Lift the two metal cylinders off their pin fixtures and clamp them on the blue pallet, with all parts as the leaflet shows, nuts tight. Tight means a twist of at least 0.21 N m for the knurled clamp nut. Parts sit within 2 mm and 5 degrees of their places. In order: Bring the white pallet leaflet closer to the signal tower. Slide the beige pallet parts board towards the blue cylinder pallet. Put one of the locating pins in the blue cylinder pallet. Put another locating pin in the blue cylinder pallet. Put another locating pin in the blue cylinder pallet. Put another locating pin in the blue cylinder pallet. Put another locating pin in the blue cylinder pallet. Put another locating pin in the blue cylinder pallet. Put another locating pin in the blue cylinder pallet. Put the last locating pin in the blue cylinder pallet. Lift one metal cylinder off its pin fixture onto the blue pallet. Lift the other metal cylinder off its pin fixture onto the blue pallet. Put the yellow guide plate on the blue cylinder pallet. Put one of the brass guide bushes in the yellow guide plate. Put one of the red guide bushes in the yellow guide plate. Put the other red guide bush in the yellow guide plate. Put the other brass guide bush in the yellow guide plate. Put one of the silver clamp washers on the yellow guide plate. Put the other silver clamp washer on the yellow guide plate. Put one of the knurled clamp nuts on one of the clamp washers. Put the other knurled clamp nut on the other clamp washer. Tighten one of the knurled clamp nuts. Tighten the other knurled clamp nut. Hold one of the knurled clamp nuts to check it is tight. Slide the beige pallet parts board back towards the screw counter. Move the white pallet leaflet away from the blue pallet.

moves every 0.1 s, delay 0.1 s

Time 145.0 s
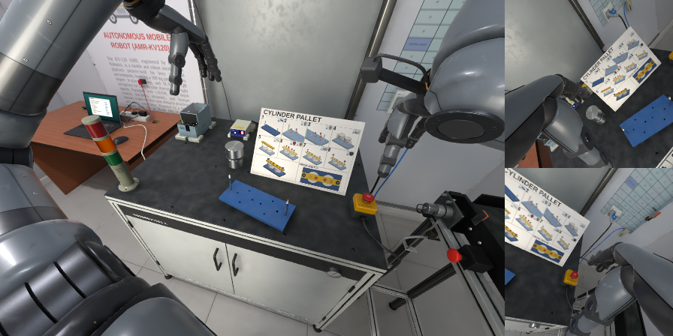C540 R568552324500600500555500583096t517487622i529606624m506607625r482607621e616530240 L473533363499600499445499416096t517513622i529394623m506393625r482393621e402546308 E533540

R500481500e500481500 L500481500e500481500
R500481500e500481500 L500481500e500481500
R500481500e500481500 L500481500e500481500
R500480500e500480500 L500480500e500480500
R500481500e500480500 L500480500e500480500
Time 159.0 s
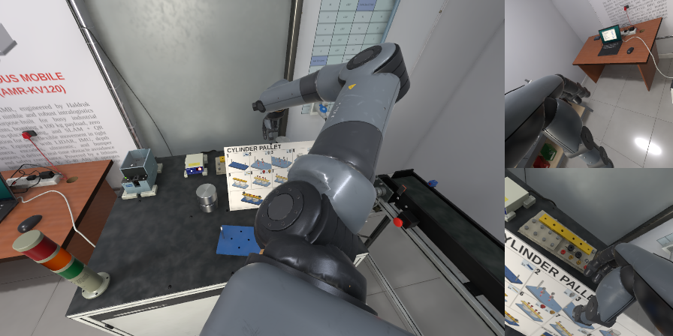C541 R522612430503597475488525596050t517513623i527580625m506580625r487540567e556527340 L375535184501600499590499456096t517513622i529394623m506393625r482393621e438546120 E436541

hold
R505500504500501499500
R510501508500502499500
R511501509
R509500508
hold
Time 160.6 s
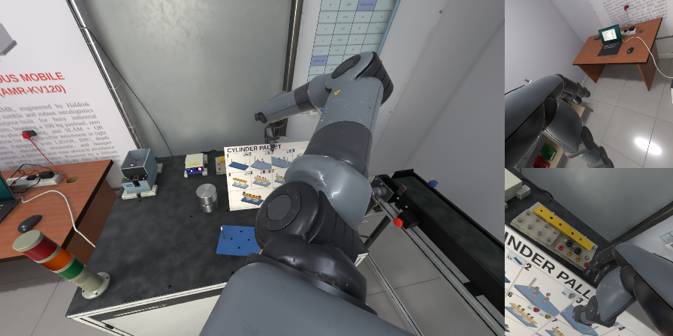C541 R525624432503597476489524596050t517513623i527580625m506580625r487540567e553531344 L375535184501600499590499456096t517513622i529394623m506393625r482393621e438546120 E436541

R501509497
hold
R500502499
hold
hold
Rt500502500i500498500m500498500
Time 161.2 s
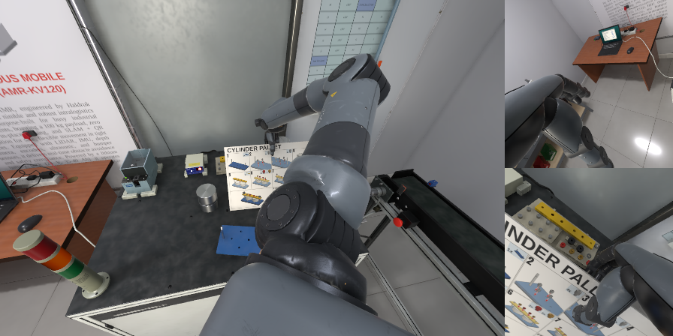C541 R525628432504597476489524596050t517513623i527580625m506580625r487540566e552532345 L375535184501600499590499456096t517513622i529394623m506393625r482393621e438546120 E436541

Rt500505500i500495500m500495500
Rm500495500
Rt500504500i500495500m500495500
Rt500504500i500495500m500495500
Ri500495500m500495500
Rt500504500i500495500m500495500
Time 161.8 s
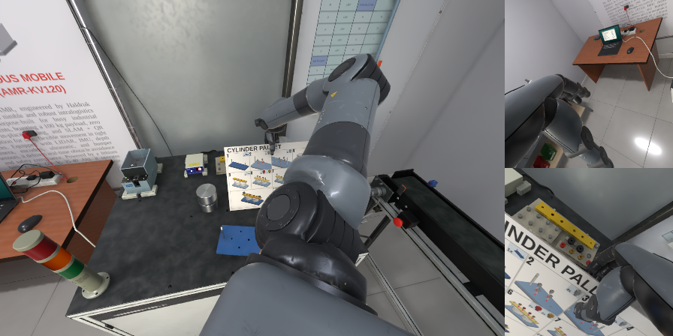C541 R525628432504597476489524596038t517519623i526574625m506573625r487540566e552532345 L375535184501600499590499456096t517513622i529394623m506393625r482393621e438546120 E436541

Rt500504500i500495500m500495500
Rt500504500i500495500m500495500
Rt500504500i500495500m500495500
Rt500504500i500495500m500495500
Rt500504500i500495500m500495500
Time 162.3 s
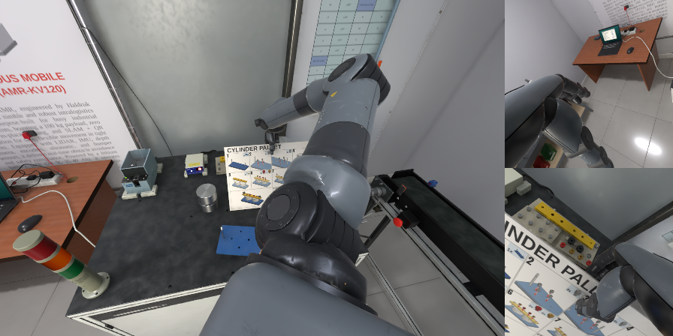C541 R525628432504597476489524596025t517524624i525566625m506565625r487540566e552532345 L375535184501600499590499456096t517513622i529394623m506393625r482393621e438546120 E436541

Rt500504500i500495500m500495500
Rt500504500i500495500m500495500
Rt500505500i500495500m500495500
Rt500505500i499495500m500494500
Rt500505500i499495500m500494500
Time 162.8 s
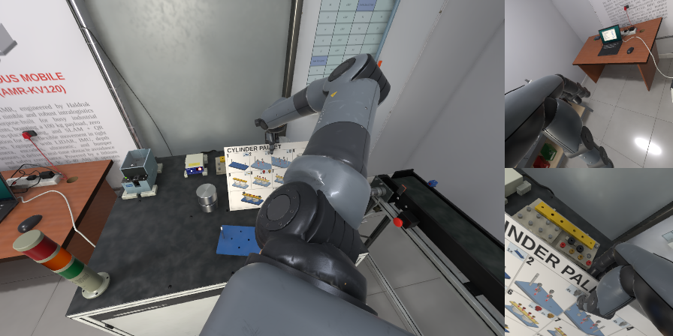C541 R525628432504597476489524596013t517529624i525559625m506559625r487540566e552532345 L375535184501600499590499456096t517513622i529394623m506393625r482393621e438546120 E436541

Rt499500500i499494500m500495500
Rt500506499i500498499m500498499
Rt501514495i500495497m500496496r500500498
Rt503524491i499492495m500492494r500500497
Rt503526489i499491495m500491494
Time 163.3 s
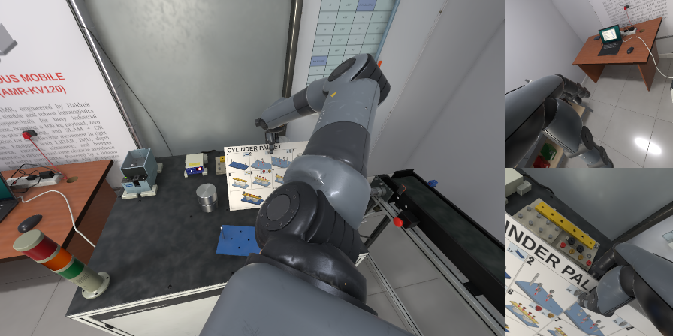C541 R525628432504597476489524596002t517533624i524552624m506551624r487541566e552532345 L375535184501600499590499456096t517513622i529394623m506393625r482393621e438546120 E436541

R500501501t503525490i499491496m500490495r500500497
Rr500500497
hold
R500501501500500501500i499490496r500500497
R500501500
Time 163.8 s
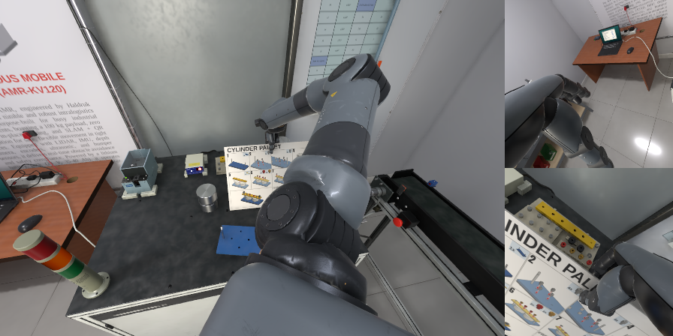C541 R525628432504597476489524596000t517537623i524551623m506551623r487541561e552532345 L375535184501600499590499456096t517513622i529394623m506393625r482393621e438546121 E436541

R501500499499500501500
R501499496r500501498
R501498494
R501495491501499500500
R501493489t503522490m500489494r500501498
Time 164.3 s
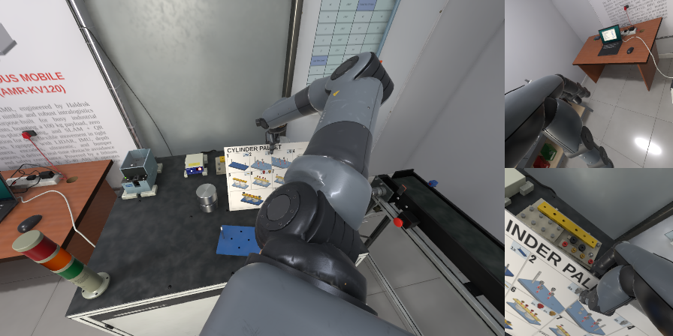C541 R525628430502597475488525596000t517537623i524551623m506551623r487542558e553531344 L375535184501600499590499456096t517513622i529394623m506393625r482393621e438546120 E436541

R501492487500499500500
R502492485e512493489
R502491483500499500500
R502491482
R502491485499498500500
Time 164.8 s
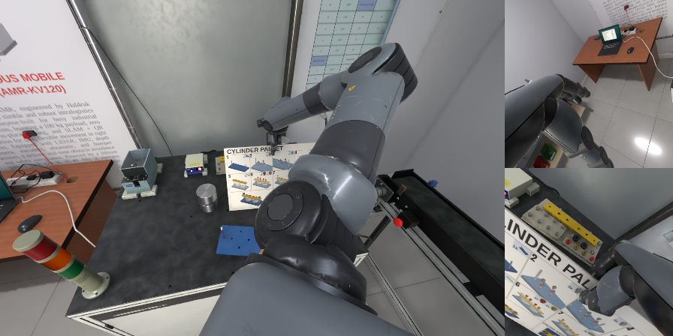C541 R526624422503597476486524596000t517537623i524551623m506551623r486543556e559527338 L375535184501600499590499456096t517513622i529394623m506393625r482393621e438546120 E436541

R501491489
R500490494
R500491497500499500500
R500492499
R500493499
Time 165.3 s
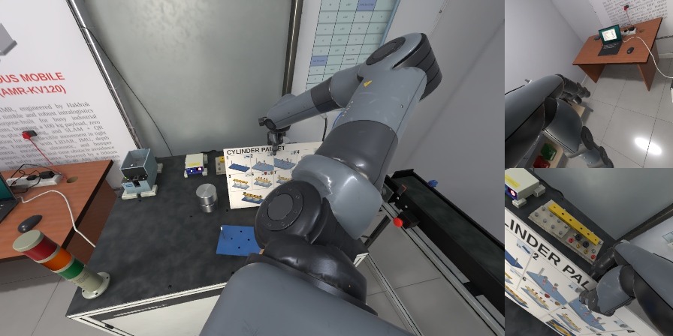C541 R527620417504597476484525596000t517537623i524551623m506550623r486543556e562523334 L375535184501600499590499456096t517513622i529394623m506393625r482393621e438546120 E436541

hold
hold
hold
hold
R500496499
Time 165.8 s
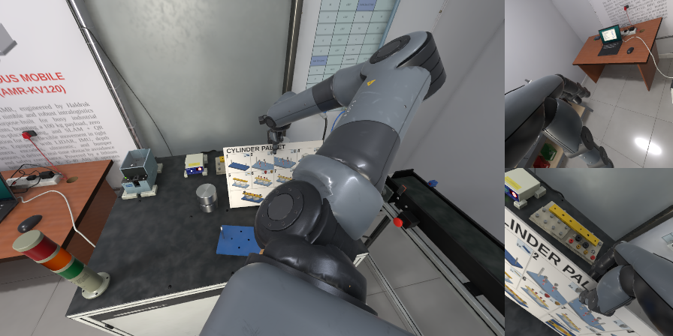C541 R527618417504597476484525596000t517537623i524551623m506550623r486543556e562523333 L375535184501600499590499456096t517513622i529394623m506393625r482393621e438546120 E436541

R500492499
R500489499
R500488499
R500486499i499489495m500492496
R500484500
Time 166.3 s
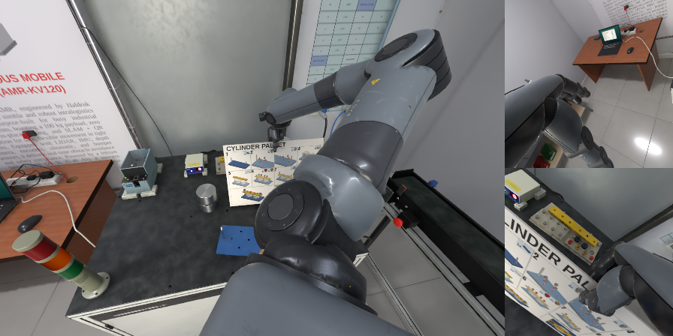C541 R527615417504597475484525596000t517537623i524551623m506550623r486543556e563522332 L375535184501600499590499456096t517513622i529394623m506393625r482393621e438546120 E436541

R500480500
R500475500
R500469500
R500465500
R500465500
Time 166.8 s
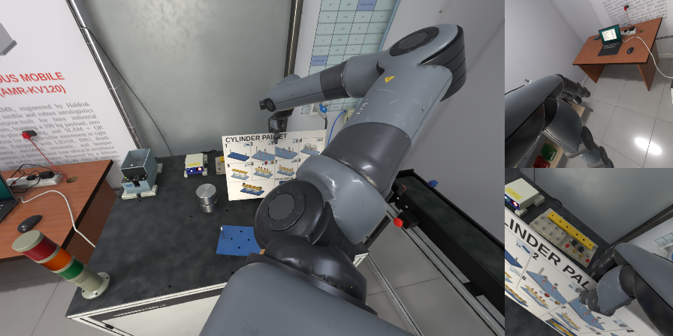C541 R527603417504597476484525596000t517537623i524551623m506550623r486543556e566520328 L375535184501600499590499456096t517513622i529394623m506393625r482393621e438546120 E436541

R499469500
R499475499
R497480499
R491486497500501499500
R486492494
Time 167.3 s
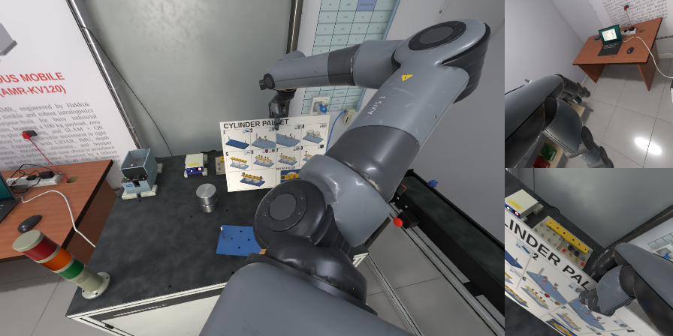C541 R526588417504597475484525595000t517537623i524551623m506550623r486543556e567519325 L375535184501600499590499456096t517513622i529394623m506393625r482393621e438546120 E436541

R480496491500501500500
R475498488500502500500
R469499486500502500500
R466500485499502500500
R465499485499502500500
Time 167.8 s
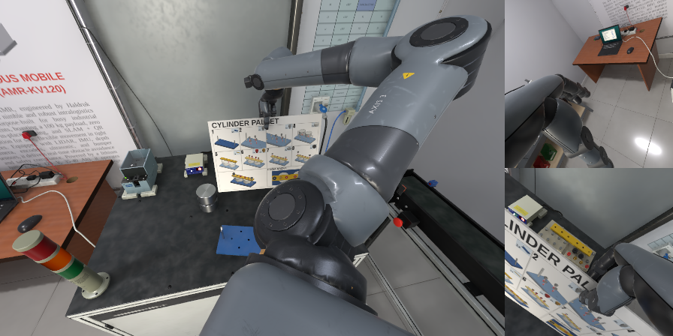C541 R515586412504597476487525596000t517537623i524551623m506550623r486543556e566518326 L375535184501600499590499456096t517513622i529394623m506393625r482393621e438546120 E436541

R464499485500502500500
R464499484500502500500
R465499484500502501500
R465499484500503501500
R465499484
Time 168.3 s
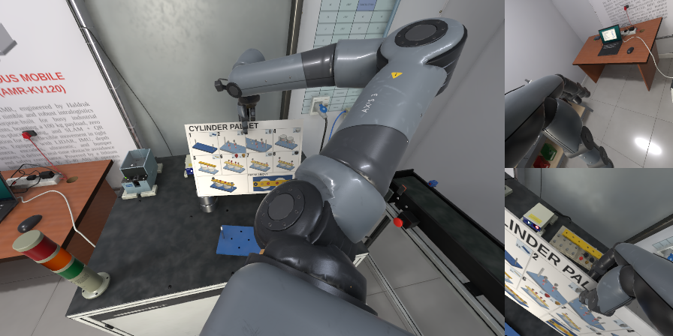C541 R495586404502597475490525596000t517537623i524551623m506550623r486543556e563519330 L375535184501600499590499456096t517513622i529394623m506393625r482393621e438546120 E436541

R464499484500502500500
R464499485500502500500t503522491i499488494m500491495
R464499485500502500500
R465499484500502500500
R465499484500503500500
